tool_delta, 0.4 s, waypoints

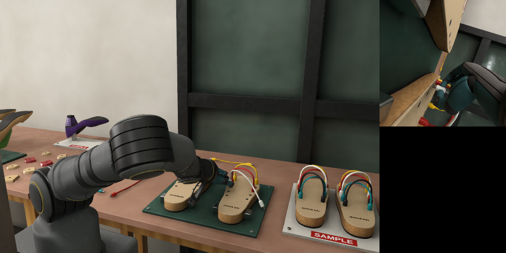R 125 401 858, 84 51 20, -21 -4 98, 0, tips 14 29 91, 15 46 92, 5 38 52. Base. Camera 454, 0 26 97, 100 1 0

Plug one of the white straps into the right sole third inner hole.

R504499502500500500501t503521487i505480484m500500501 B500500500
